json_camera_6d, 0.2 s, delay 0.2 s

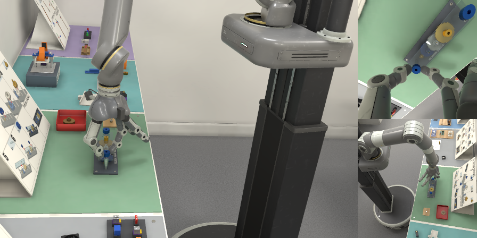R -209 87 1332, -10 90 43, 71 -23 66, 19, tips 0 -25 176, 30 122 160, 0 17 179, -30 123 159. Camera 1502, 10 -90 -43
{"arm": {"position": [-0.209, 0.087, 1.332], "rotation": [-0.692, -0.371, 0.620, 0.715, -0.233, 0.659], "gripper": 0.019, "thumb": [0.000, -0.025, 0.176], "index": [0.030, 0.122, 0.160], "middle": [0.000, 0.017, 0.179], "ring": [-0.030, 0.123, 0.159]}}

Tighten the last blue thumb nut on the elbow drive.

{"arm": {"position": [-0.209, 0.088, 1.331], "rotation": [0.039, -0.421, 0.906, 0.995, 0.101, 0.004], "gripper": 0.001, "thumb": [0.000, -0.010, 0.172], "index": [0.030, 0.111, 0.169], "middle": [0.000, 0.001, 0.172], "ring": [-0.030, 0.111, 0.168]}}
